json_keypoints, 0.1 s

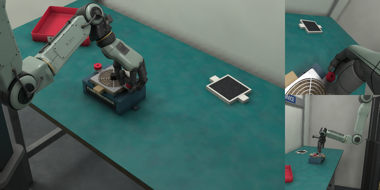R 434 -252 99, 1 0 -100, -22 -98 0, 32, tips 19 31 148, 31 81 150, 8 82 150, -14 48 80. Base. Camera -693 -530 992, 76 16 -63, 21 -98 1
{"arm": {"points": [432.7, -252.4, 218.8, 439.5, -226.8, 98.9, 428.2, -277.4, 98.7], "thumb": [19.3, 30.6, 148.4], "index": [31.1, 81.3, 150.1], "middle": [8.3, 81.8, 150.2], "ring": [-13.6, 48.4, 79.5]}, "base": [0.0, 0.0, 0.000]}

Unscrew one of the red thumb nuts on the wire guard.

{"arm": {"points": [435.6, -253.5, 219.3, 449.5, -230.7, 99.4, 421.7, -274.6, 99.1], "thumb": [19.3, 30.7, 149.2], "middle": [8.3, 81.8, 150.1], "ring": [-13.6, 48.6, 79.3]}, "base": [0.3, 0.0, 0.000]}
